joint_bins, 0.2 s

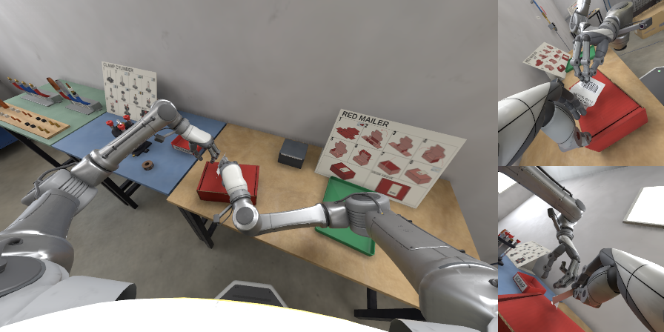R joints 48 19 -93 102 -51 -76 104, 534 147 160, 74 35 -57, 52 24 82, 0, tips 17 43 134, 26 54 135, 7 55 135, -11 47 60. L joints 37 50 -28 103 91 -81 -48, 596 237 136, 0 -2 -100, 0 100 -2, 33, tips 15 -26 134, 25 -75 135, 7 -76 135, -11 -43 71. Torso joints 776. Base. Head 6 50. Camera 133 11 670, 64 7 -77, 11 -99 0

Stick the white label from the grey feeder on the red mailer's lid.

123 130 124 128 122 127 132 0 128 129 128 128 128 128 128 128 128 128 128 128 128 123 123 134 121 132 137 82 128 128 128 128 128 128 128 128 128 128 128 128 127 128 128 128 128 128
